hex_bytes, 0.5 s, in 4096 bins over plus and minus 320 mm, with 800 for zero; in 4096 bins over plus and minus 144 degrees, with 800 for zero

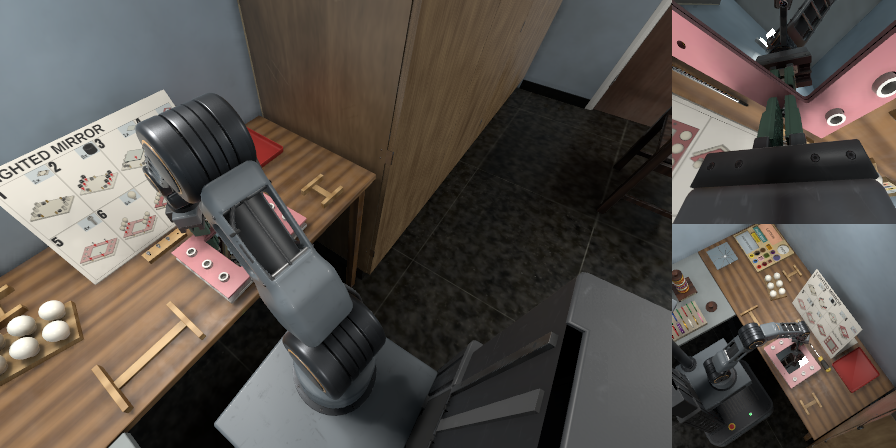R -345 622 458, 0 100 0, 25 0 -97, 7. Base. Head -55 53. Camera 1454, 0 80 61, 100 0 0

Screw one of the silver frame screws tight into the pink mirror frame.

8037FF8018017FCA3BC33800800800800800
